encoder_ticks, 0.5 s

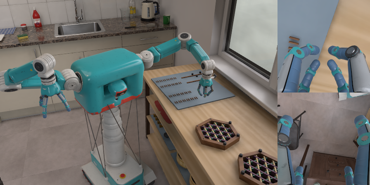R joints 169 108 -128 110 120 -115 -1, 303 -446 344, 0 0 -100, 83 56 0, 126, tips 0 -73 123, 72 0 123, 0 72 123, -72 0 123. L joints 68 103 -75 107 -79 74 64, 391 514 80, 1 0 -100, 70 71 1, 26, tips 0 20 123, 19 0 124, 0 -19 123, -19 0 123. Torso joints 315. Base. Camera 1308 -701 974, -70 51 -51, 60 80 -3
3966,3276,588,3300,3415,739,2037,126,0,-73,123,72,0,123,0,72,123,-72,0,123,2826,3219,1200,3261,1153,2884,2780,26,0,20,123,19,0,124,0,-19,123,-19,0,123,315,0,0,2048

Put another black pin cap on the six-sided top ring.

3966,3276,588,3301,3414,739,2038,126,0,-73,123,72,0,123,0,72,123,-72,0,123,2747,3429,1100,3247,1253,2763,2763,26,0,20,123,20,0,124,0,-18,123,-19,0,123,316,0,0,2048
